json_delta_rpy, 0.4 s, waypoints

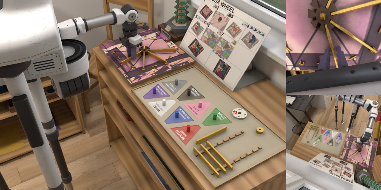R 546 442 40, -1 0 -100, 44 -90 -1, 19. Base. Camera 243 -871 939, 19 74 -65, 96 -29 -4

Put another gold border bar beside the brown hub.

{"arm": {"position": {"x": 2.3, "y": -12.8, "z": 28.6}, "rotation": {"roll": -0.1, "pitch": -0.2, "yaw": -0.5}}, "base": {"forward": -0.5, "left": 0.2, "turn_left": 0.0}}
